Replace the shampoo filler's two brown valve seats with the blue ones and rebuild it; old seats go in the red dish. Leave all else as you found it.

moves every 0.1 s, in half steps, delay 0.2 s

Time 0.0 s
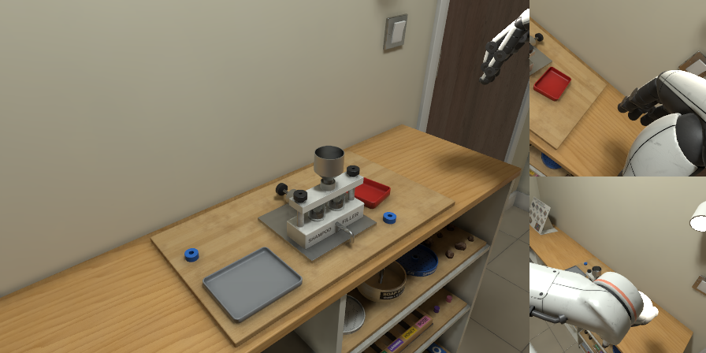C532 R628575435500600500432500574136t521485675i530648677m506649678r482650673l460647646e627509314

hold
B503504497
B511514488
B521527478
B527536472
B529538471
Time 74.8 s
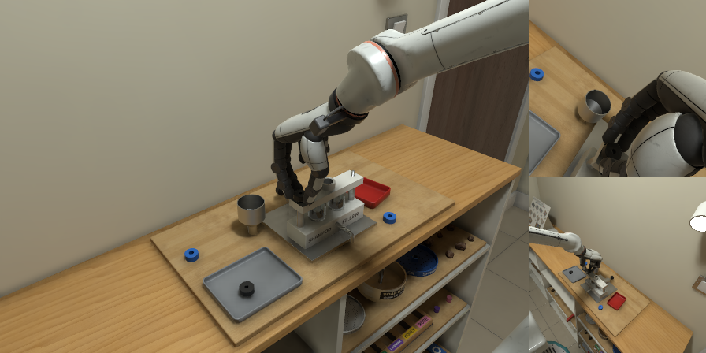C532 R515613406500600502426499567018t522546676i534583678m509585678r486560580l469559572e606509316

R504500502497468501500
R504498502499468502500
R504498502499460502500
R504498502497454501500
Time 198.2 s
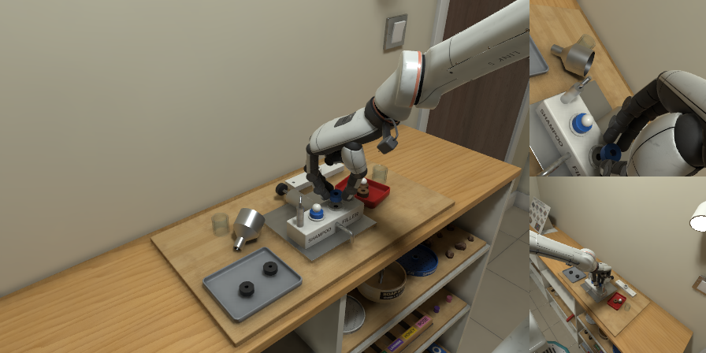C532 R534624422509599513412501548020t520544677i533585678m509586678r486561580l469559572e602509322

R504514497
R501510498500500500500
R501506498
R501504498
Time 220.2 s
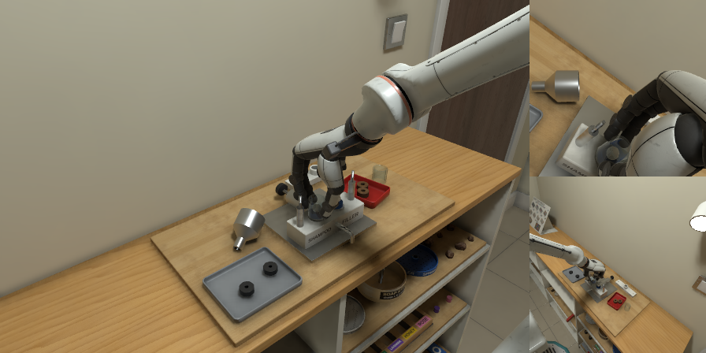C532 R523625413499600502441498581028t522541676i533589678m509592677r486560582l469558574e603508319

Rt500503500i500498500m500499500
Rt499500500i500499500m500499500
Rt500499500i500501500m500501500
Rt500498500i500502500m500502500
R503498499t501498500i500503500m500503500
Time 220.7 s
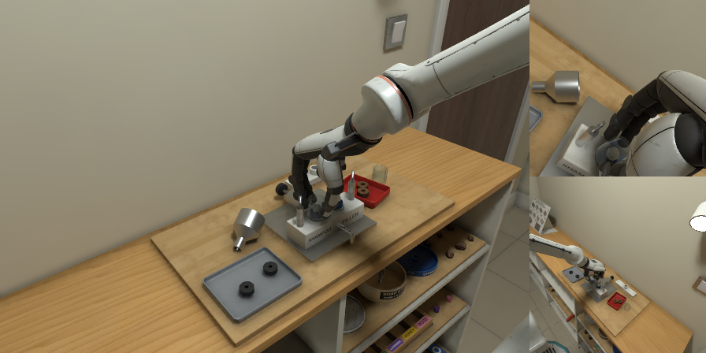C532 R523625413499600502441498581030t521540677i534590678m509593678r486560582l469558574e603508319

R503496499t500497500i500503500m500503500
R502492501t500492500i500510500m500508500r500498503l501498503
R500486500t500491500i500512500m500509500r500496505l501497504
R500478500r500498509l501497505
R501470498l501498504
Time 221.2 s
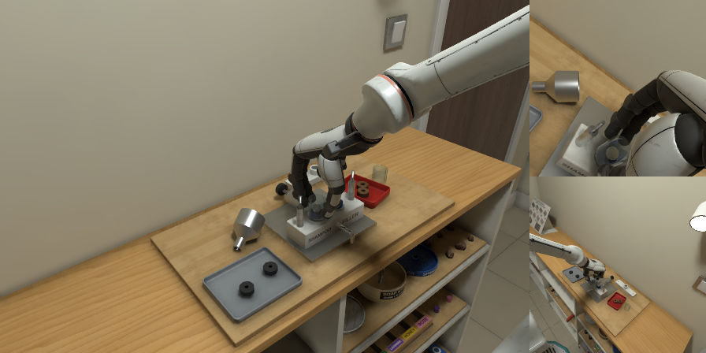C532 R523624413499600502441498581043t521534677i534597678m509599678r486558584l470557576e604508318

R503462499r500501505l500500502
R504454502r500500503l500500503
R516450517
R532454534r500500502l501500503
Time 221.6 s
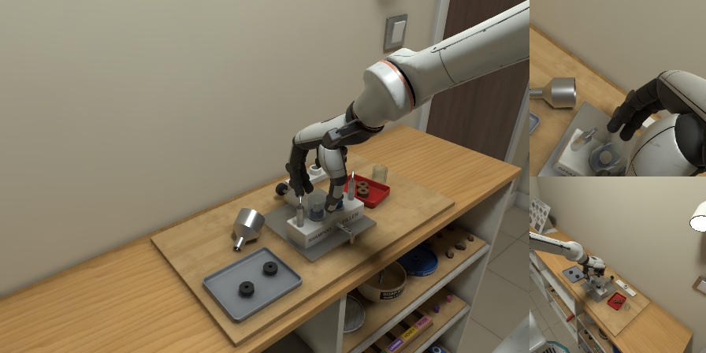C532 R523617413499600502441498581054t522529677i534604678m509604678r486557592l470555581e606509315

R549468557
R563488573
R571502581
R571510580
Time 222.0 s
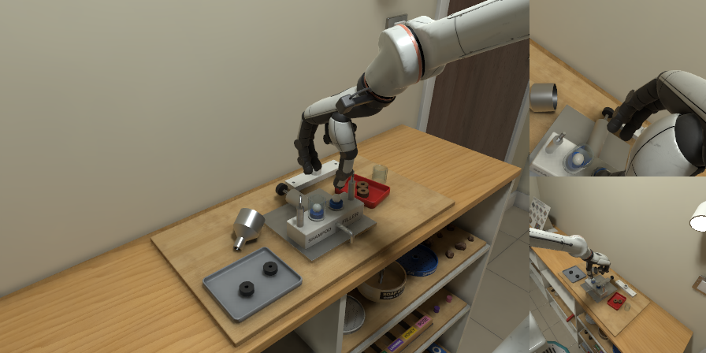C532 R534609424499600502441498581054t522529677i534604678m509604678r486557594l470555584e605509315

R571518580501498498500
R571522577
R569526576
R567532575
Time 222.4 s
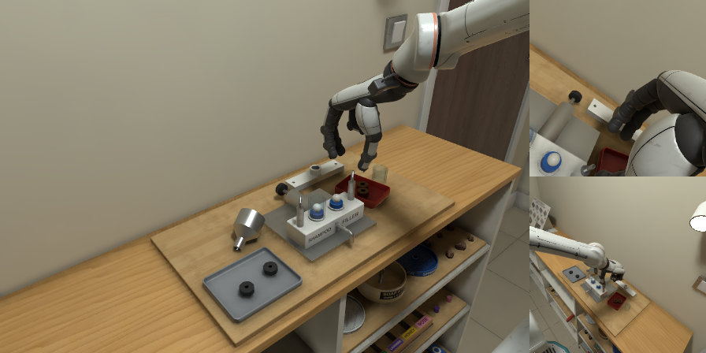C532 R549613442499600501440499580054t522529677i534604678m509604678r486557594l470555584e601509326

R565538574
R562544568
R550546555
R538544540
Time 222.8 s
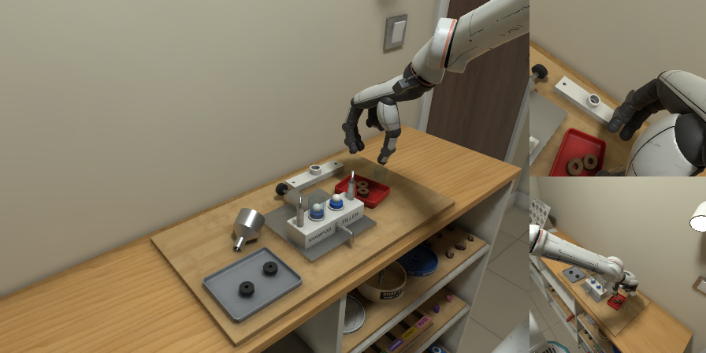C532 R564621458499600500440499580054t522529677i534604678m509604678r486557594l470555584e601512342

R520534522
R508524506
R503510499
hold
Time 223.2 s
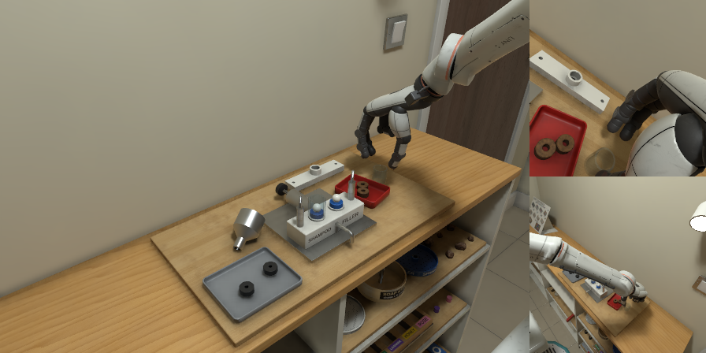C532 R569629464499600501440499580054t522529677i534604678m509604678r486557594l470555584e601515350

hold
R499498497501500498500
hold
hold
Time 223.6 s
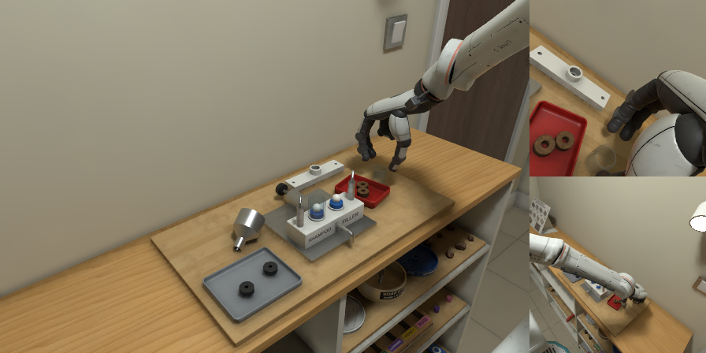C532 R569629464499600501440499580054t522529677i534604678m509604678r486557594l470555584e601515350

hold
hold
R499498497
hold
R499498497
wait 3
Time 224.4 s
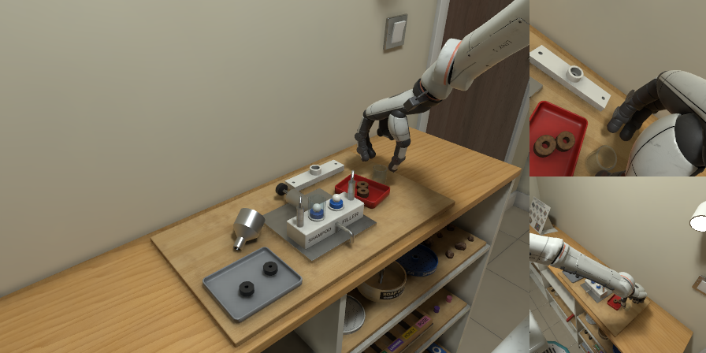C532 R569629464500600501440499580054t522529677i534604678m509604678r486557594l470555584e601514350

R501518498t500506500i500494500m500495500
R502538496
R502542496i500494500
R501528498t500504500i500493500m500495500
R501518498t499504500i500493500
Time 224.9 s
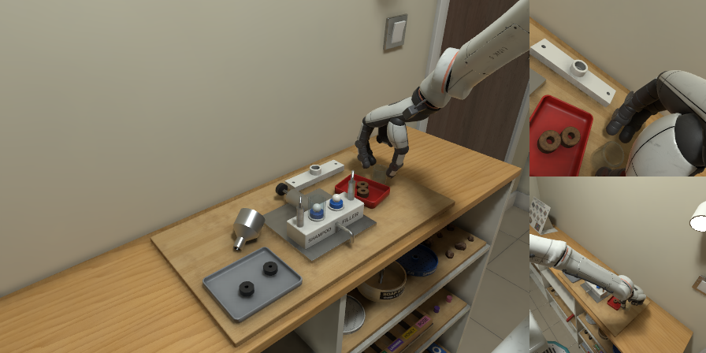C532 R569637464500600501440499580043t522535677i534598678m509599678r486557594l470555584e601516353

R501510498t499504500i500493500m500495501
Rt500505499i500493499m500495500
Rt500505500i500493500m500495500
Rt500501500i500497500m500494500
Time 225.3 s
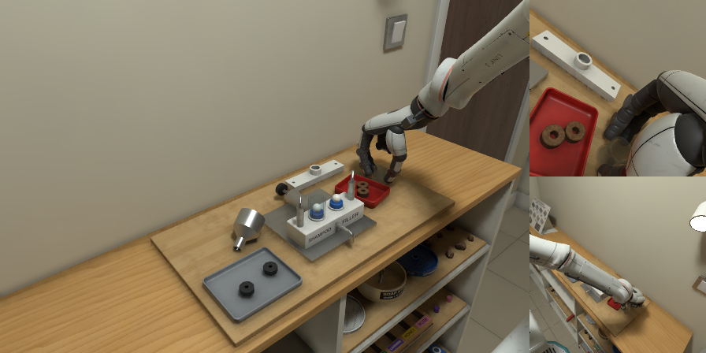C532 R569639464500600501440499580030t521539677i534589678m509593678r486557594l470555584e600516354

Rt500499500i500500499m500499500
Rt501505499i499498499m500499499r500500499
Rt501508498i499497499r500500496l500501497
Rt501505499i500497500l501500496
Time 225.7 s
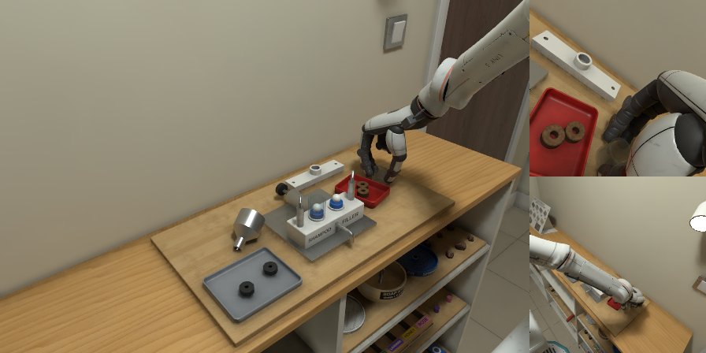C532 R569639464500600501440499580030t521538677i534588678m509591678r486557594l470555584e601516354

Rt500504499m500498499r500500496l501501496
Rt500504499r500500496l500501497
hold
Ri499497499r499501497l500501498
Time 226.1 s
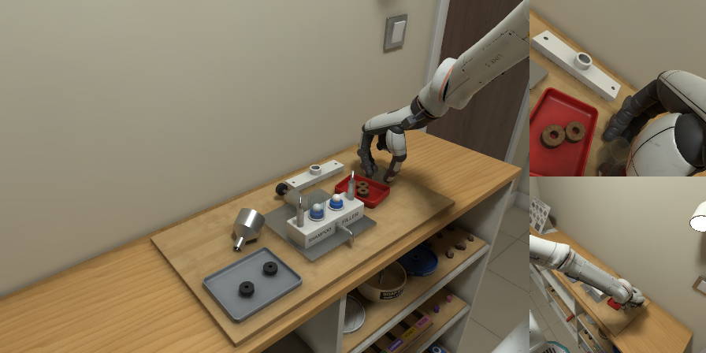C532 R569639464500600501440499580028t521540677i534588678m509592678r486557589l470556579e601516354

R501496498
R501490498
R501480498t501505499r500502498
R499472497
